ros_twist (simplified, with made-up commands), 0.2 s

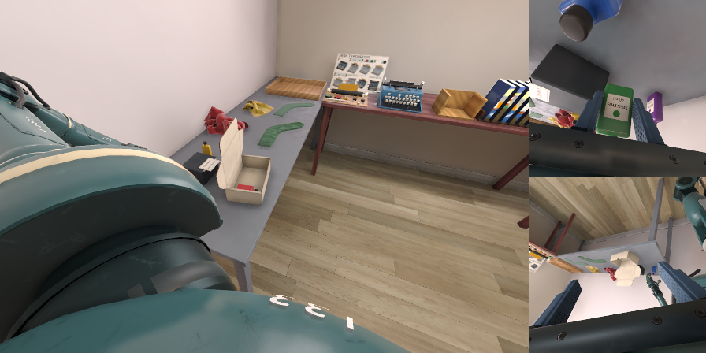R 284 -226 424, 30 67 -68, -92 0 -40, 110. L 213 750 88, 46 39 -80, -71 70 -6, 41. Base. Head 46 42. Camera 87 60 587, 52 53 -67, 72 -70 0

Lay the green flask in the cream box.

right_twist: {linear: {x: 0.000, y: 0.000, z: 0.000}, angular: {x: 0.00, y: 0.00, z: 0.00}}
right_gripper: {position: 0.110}
left_twist: {linear: {x: -0.064, y: -0.040, z: 0.101}, angular: {x: -0.37, y: -0.44, z: 0.97}}
left_gripper: {position: 0.036}
cmd_vel: {linear: {x: 0.000, y: 0.000}, angular: {z: 0.00}}
head: {pan: 0.00, tilt: 0.00}
